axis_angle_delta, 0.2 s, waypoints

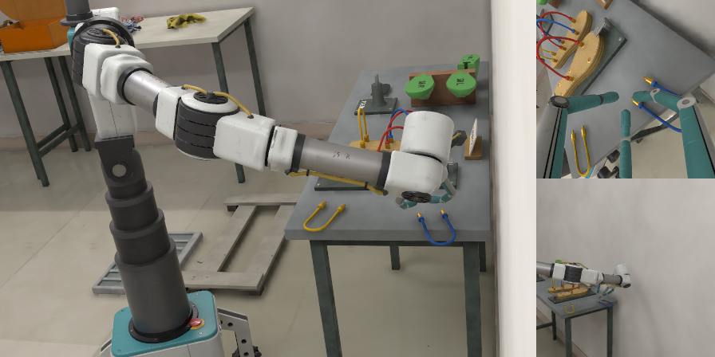R 620 -445 862, 17 68 -72, -10 -71 -70, 24, tips 0 -18 199, 16 10 200, -16 9 199. Base. Camera 232 -1623 1511, 7 91 -42, 98 -15 -16

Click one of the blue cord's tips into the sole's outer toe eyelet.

position: -0.2 -1.6 -3.7; rotation: 0.97 0.08 -0.23 9.3; gripper: 2.4; thumb: 0.0 -0.1 0.0; index: 0.0 0.0 -0.1; middle: 0.0 0.0 0.0
base: 0.0 0.0 0.0
